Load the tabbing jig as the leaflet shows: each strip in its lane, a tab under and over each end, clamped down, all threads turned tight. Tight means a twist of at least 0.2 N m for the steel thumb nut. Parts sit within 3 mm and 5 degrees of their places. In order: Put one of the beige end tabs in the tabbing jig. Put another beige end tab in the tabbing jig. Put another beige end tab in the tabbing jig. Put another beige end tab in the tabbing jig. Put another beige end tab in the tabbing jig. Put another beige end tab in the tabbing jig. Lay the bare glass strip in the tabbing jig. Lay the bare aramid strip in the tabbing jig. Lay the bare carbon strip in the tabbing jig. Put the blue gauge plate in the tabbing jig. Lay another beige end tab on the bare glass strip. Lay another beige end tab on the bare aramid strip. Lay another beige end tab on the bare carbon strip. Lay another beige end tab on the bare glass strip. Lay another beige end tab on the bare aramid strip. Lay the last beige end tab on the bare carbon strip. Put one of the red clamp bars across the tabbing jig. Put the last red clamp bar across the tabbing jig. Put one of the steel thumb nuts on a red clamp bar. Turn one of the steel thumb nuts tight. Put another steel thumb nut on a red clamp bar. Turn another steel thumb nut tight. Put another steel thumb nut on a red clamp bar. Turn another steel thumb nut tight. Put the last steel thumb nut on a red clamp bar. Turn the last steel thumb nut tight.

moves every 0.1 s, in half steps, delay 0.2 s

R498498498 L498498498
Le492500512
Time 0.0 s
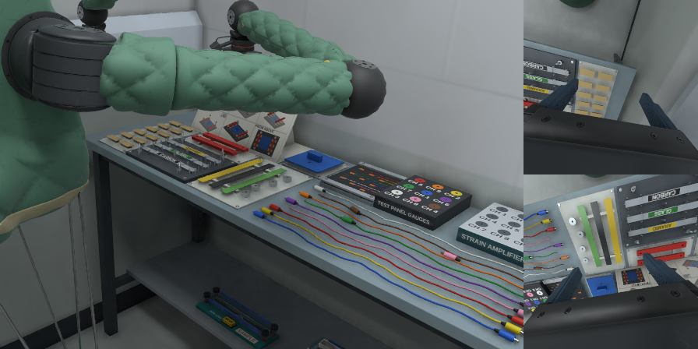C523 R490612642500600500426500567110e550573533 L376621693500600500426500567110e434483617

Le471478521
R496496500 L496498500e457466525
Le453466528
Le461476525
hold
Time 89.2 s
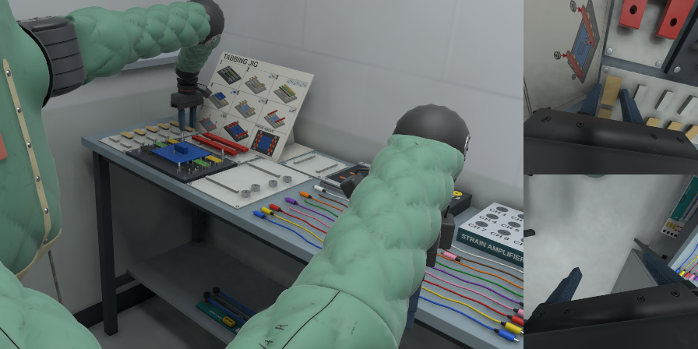C523 R553612409500600500519500598110e489573300 L442668734500600500431500427036e462557623

hold
hold
L498492496
L498468496500500500493
L500444492500500500504e518478489
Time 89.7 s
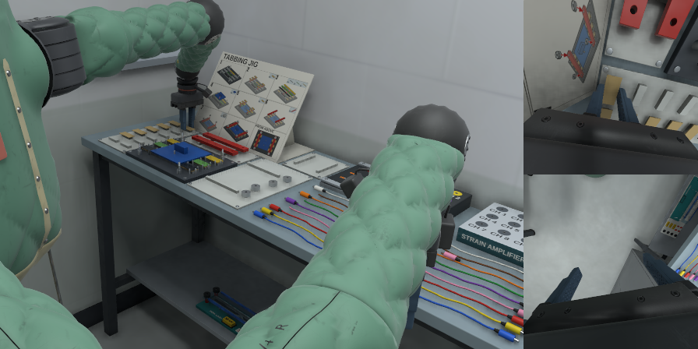C523 R553612409500600500519500598110e489573300 L442668734500600500431500427024e462557623

L507432466
L512434436
L519450413
L521474403
L523490397e570458444
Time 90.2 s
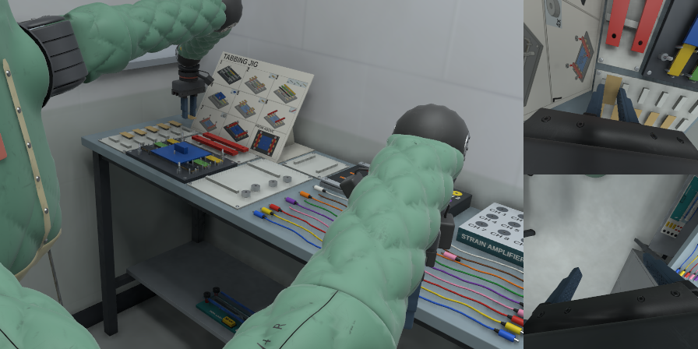C523 R553612408500600500519500598110e489573300 L445653722500600501431501427024e478544613

L521496397
L521498397
L521498397e556466442
L523498395
L523496397
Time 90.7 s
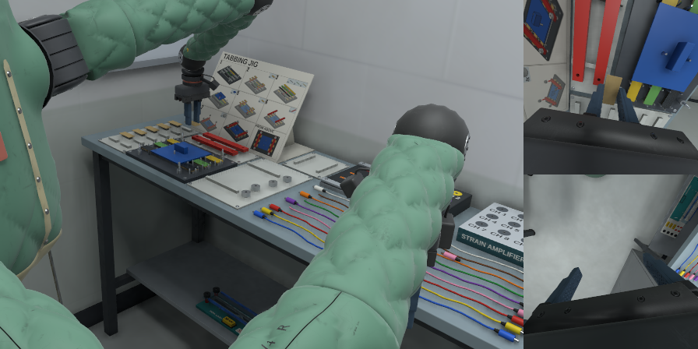C523 R553612409500600500519500598110e489573300 L452652695500600501431501427024e495531597

L525498395
L525498395e544468437
L523500397e538466439
L523504399e536474441
L521514409
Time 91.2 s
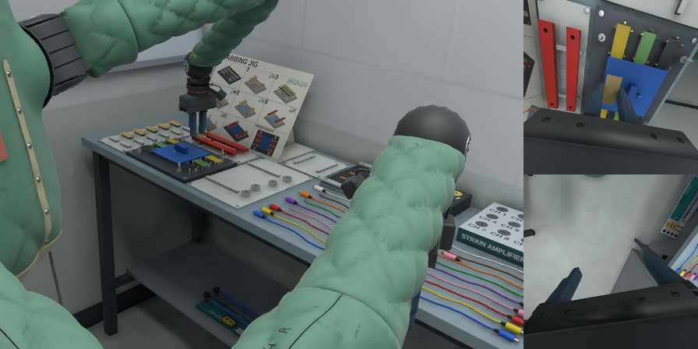C523 R553612409500600500519500598110e489573300 L459652667500600501431500427024e506520580

L517524421
L510534450
L501534482
L498520496
L496504498
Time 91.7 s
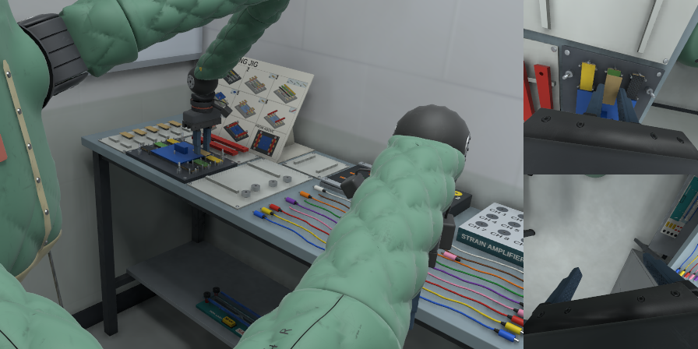C523 R553612409500600500519500598110e490573300 L463660650500600500431500427024e511518574

hold
hold
hold
hold
L498508500
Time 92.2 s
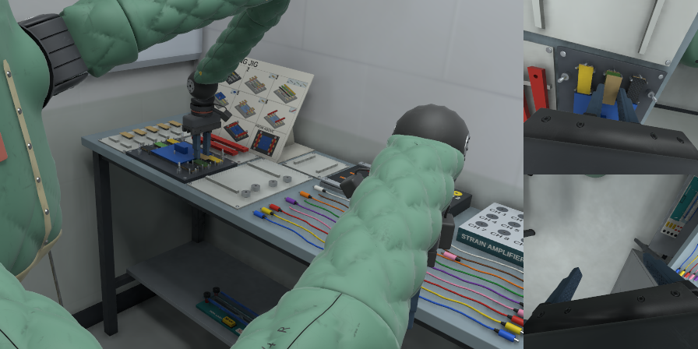C523 R552612409500600500519500598110e489573300 L463661650500600500431500427024e511519574

L498518500e500514508
L496518500
L496512500
L498506498
L500502496
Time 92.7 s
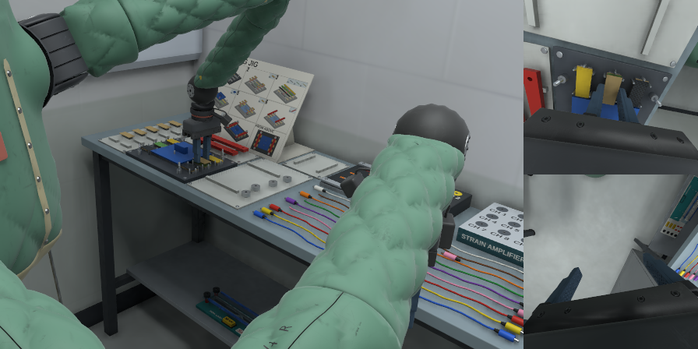C523 R553612409500600500519500598110e489573300 L463665650500600500431500427024e509520576

hold
L500498498500500500510
L500498498500500500507
hold
hold
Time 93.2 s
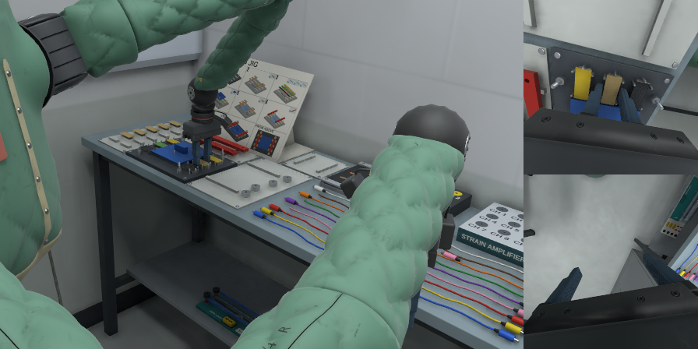C523 R553612409500600500519500598110e489573300 L463666650500600500431500427034e510521576

L496490498
L496466498
L494442502500500498505
L475436525
L452446550e485498521
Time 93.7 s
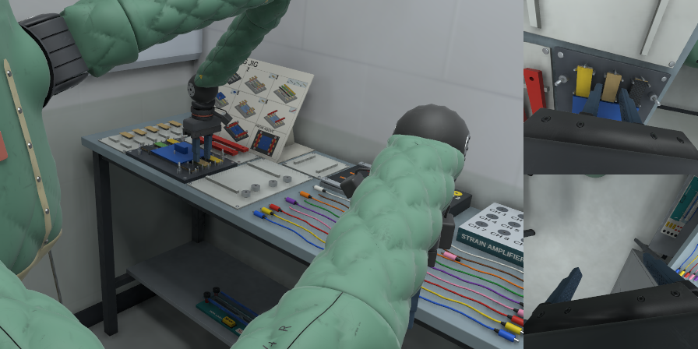C523 R553612409500600500519500598110e489573300 L463660651500600500431500427031e510518574

L434468570e471514545
L429486578e466528557
L427496580e464538561
L429494578e460534559
L424494577e456536559
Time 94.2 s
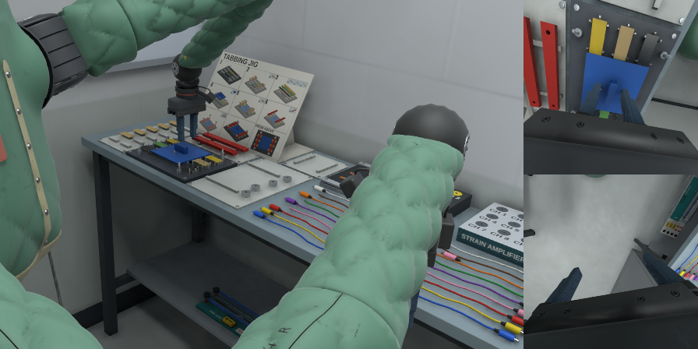C523 R552611409500600500519500598110e489573300 L447653669501600499431500427036e501521587

L426494576e452536560
L429496578
L429498578
L427498578
L428498576
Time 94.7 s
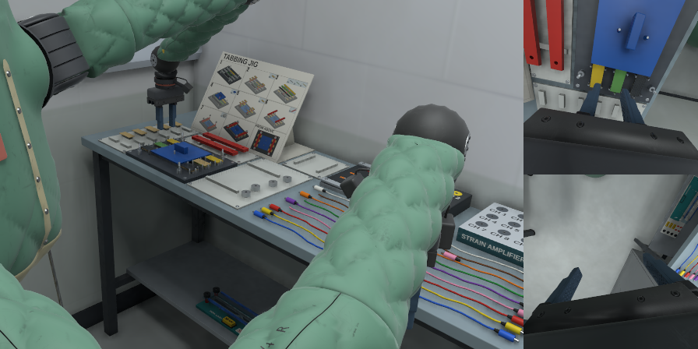C523 R552612409500600500519500598110e489573300 L427652691500600499431500427036e486530604

L426498576
L428502576e430542552
L432514572e424540551
L442526562
L463534537
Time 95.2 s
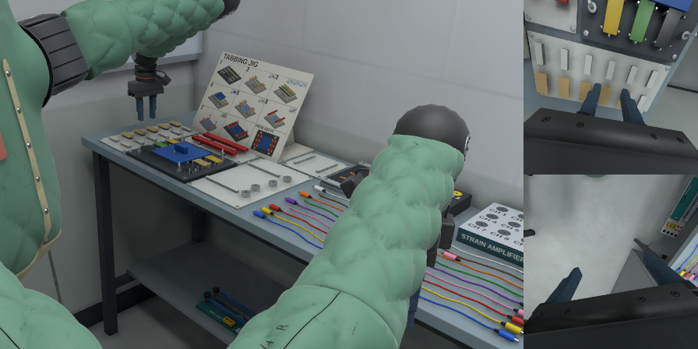C523 R552612409500600500519500598110e489573300 L408654712500600499431500427036e467541619

L484532515
L498518502
hold
L500498496
hold
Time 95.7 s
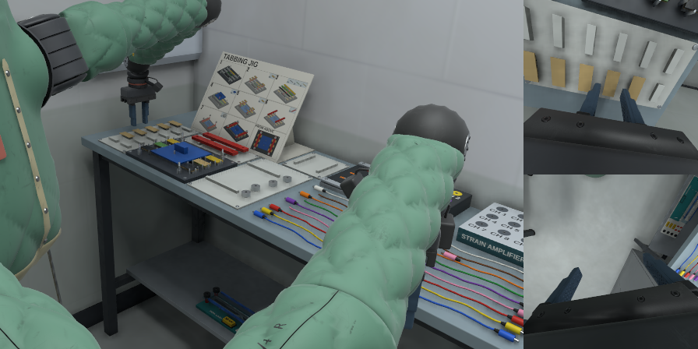C523 R553612409500600500519500598110e489573300 L403661718500600500431500427036e460546623

hold
hold
L498514500
L498528498
L498528498
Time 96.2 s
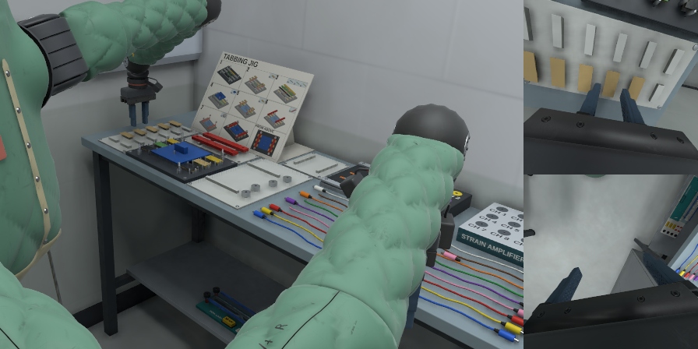C523 R553612409500600500519500598110e489573300 L403663718500600500431500427036e459547623

L498520498
L498510498
L496502498
hold
hold
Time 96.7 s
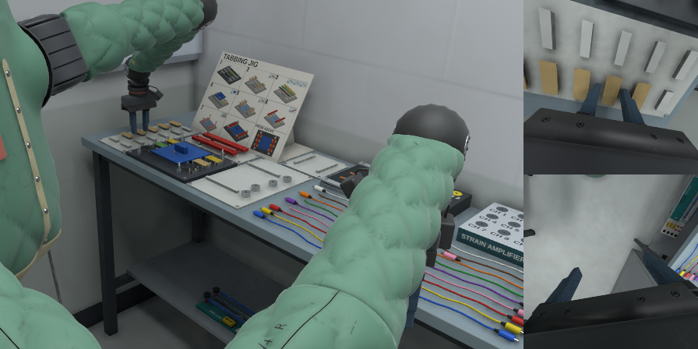C523 R553612409500600500519500598110e489573300 L403668718500600500431500427036e457549624

L498496498500500500483
hold
hold
hold
L498492498
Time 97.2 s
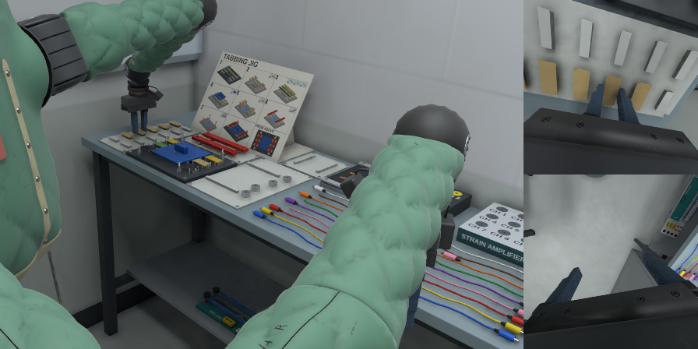C523 R553612409500600500519500598110e489573300 L403668718500600500431500427024e457549624

L498466498500500500493
L504440494500500500504
L525430475
L549436454
L566454438e576454451
L574476432e570460452
